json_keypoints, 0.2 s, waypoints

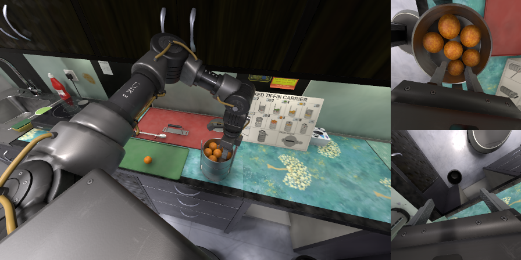R 355 -524 327, 0 0 -100, 0 100 0, 110. L 521 135 154, 0 0 -100, 100 6 0, 44. Base. Head 33 44. Camera 119 44 663, 61 39 -69, 54 -84 0
{"right": {"points": [355.0, -523.6, 446.7, 355.0, -588.6, 326.7, 355.0, -458.6, 326.7]}, "left": {"points": [520.6, 135.3, 273.6, 552.5, 137.4, 153.6, 488.8, 133.5, 153.5]}, "base": [0.0, 0.0, 0.000], "head": [0.570, 0.768]}

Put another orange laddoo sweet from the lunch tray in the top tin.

{"left": {"points": [520.3, 135.7, 274.6, 554.7, 138.0, 154.6, 486.0, 133.7, 154.5]}}
